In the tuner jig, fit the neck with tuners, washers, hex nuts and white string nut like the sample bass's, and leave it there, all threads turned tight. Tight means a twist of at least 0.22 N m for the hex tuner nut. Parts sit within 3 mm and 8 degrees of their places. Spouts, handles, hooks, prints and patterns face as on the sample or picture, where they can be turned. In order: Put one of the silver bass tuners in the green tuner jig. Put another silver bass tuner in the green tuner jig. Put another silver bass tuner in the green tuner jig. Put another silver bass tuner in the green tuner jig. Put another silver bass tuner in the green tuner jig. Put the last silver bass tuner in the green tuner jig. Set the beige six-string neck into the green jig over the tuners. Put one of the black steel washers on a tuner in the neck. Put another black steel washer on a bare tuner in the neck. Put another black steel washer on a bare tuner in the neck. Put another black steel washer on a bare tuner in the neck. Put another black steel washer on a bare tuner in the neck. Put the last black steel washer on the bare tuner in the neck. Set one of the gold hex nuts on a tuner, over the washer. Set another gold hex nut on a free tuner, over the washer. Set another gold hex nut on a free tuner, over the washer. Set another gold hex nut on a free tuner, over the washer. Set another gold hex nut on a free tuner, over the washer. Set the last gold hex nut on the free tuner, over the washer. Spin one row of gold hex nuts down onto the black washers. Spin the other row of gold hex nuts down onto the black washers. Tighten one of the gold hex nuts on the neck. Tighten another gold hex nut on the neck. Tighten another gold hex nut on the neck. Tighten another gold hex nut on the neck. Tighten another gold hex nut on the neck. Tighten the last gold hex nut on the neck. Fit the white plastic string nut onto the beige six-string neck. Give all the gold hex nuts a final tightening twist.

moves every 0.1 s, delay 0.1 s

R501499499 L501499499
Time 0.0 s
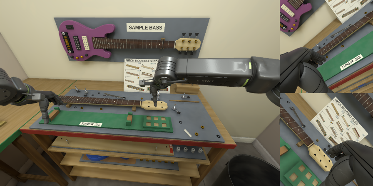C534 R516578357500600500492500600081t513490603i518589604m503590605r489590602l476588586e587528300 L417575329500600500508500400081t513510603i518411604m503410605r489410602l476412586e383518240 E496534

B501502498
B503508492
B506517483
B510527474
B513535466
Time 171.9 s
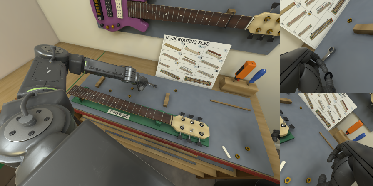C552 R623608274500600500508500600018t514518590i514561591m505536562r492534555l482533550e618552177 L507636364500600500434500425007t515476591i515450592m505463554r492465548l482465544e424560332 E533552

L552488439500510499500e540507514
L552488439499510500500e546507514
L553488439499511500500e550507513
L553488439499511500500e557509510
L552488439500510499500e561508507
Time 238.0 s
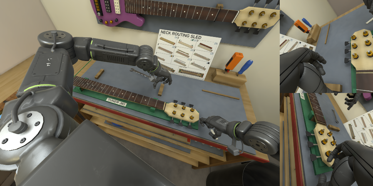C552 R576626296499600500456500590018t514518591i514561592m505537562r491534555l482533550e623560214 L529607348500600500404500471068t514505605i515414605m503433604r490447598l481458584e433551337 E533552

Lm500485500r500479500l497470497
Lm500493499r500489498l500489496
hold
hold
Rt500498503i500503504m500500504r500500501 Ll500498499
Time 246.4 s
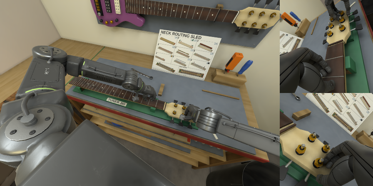C552 R565635316493600503532500595022t513522605i518557606m504556605r490560603l477558592e614567244 L514633342501600500403501476017t512475604i518446605m503445605r489444602l477442592e422560331 E533552

R525501506
R497500516i500497499m499499500 Lt501499500
R471500520 Lt501497500i500501500m500501500
R454500520m499501500e478508537 Lt501495500
R446500520m500502500e473509541 Li500501500
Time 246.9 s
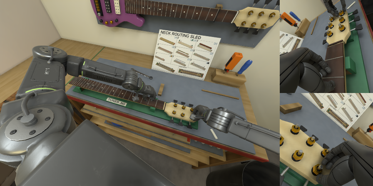C552 R572636318493600502533500595021t511521605i518556605m503554605r490556602l477558592e615566242 L514633342501600501403501476017t512476604i517446605m503445605r489444602l477442592e422561332 E533552

R444500520t503503500m500503501e470506542 Lt501496500
R445500520m501502501e466505542 Lt501498500i501501500
R444500519e464504540 Lt501499500
R447500518e463507536 Lt501500500i501500500m500499500
R459500505e474507523
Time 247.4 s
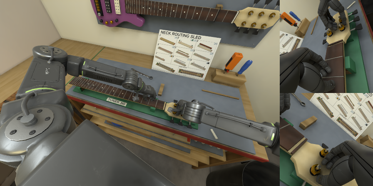C552 R550636326493600502533500594022t511521605i518556605m503555605r490556602l477558592e603568259 L514633342500600500403500476016t512475604i518446605m503446605r489444602l477442592e423560332 E533552

R476500493e490505508 Lt501500500
R505500482e510499491
R530501479e525495477
R547501479e534492467 Lt500499500i499501500m500501500
R554501479e536494460 Lt500497500i499502500
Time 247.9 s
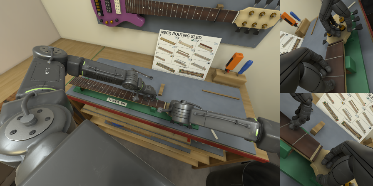C552 R543635324493600503533500595022t513522605i518556605m504557606r490559603l477558592e600569261 L514633342501600500403501476017t513474604i518445605m503445605r489444602l477442592e423560331 E533552

R557501479m499497499e534495457 Lt501496500i499503500
R557501479
R558501479 Lt501498500i500502500
R555501481 Lt501499500i500501500
R543500493 Lt501500500m500499500
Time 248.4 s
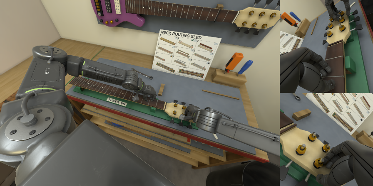C552 R565635316493600503532500595022t513522605i518557605m503556605r490560603l477558592e614566245 L514633342501600500403501476016t512474604i518445605m503446605r489444602l477442592e423560332 E533552

R525501506e504494494
R497500516e493499515 Lt501501500
R471500520e484503530
R454500520e478508537 Li500499500
R446500520m500501501e473510540
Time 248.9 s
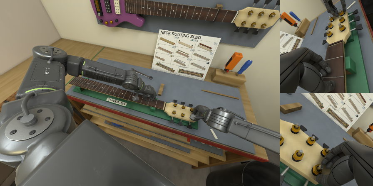C552 R572636318493600502533500594022t511522605i518556605m503555605r490556602l477558592e615565242 L514633342500600501403501476017t512475604i517446605m503445605r489444602l477442592e422560332 E533552

R443500521e469509542 Lt501497500i501500500m500501500
R445500520e467505541 Lt501495499i500502500
R444500519e464505540 Lt501494499
R447501517e464507535 Lm500501500
R459500505e475506522
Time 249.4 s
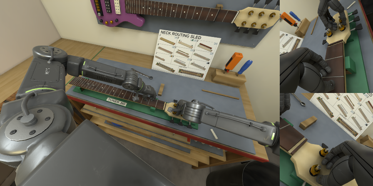C552 R550635326493600502533500594022t511521605i518556605m503555605r490556602l477558592e603567259 L514633342501600500403501476015t512474603i518446605m503446605r489444602l477442592e423560332 E533552

R473500493t504504499e487505510 L498509499t501500500m500499500
R487500489m500502500 Lt500502501i500500501
Rt500501500 Lt500503501i500499501
Rt499500500 Lt500504501
hold
